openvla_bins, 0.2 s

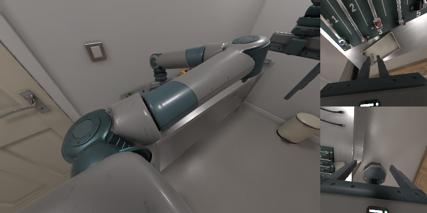R 396 -76 403, 0 73 68, 59 55 -59, 128. L 30 12 628, 15 91 39, 94 -25 23, 24. Camera 517, 0 -73 -69

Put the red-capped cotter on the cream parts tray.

128 128 128 128 128 128 255 127 113 134 155 127 137 48
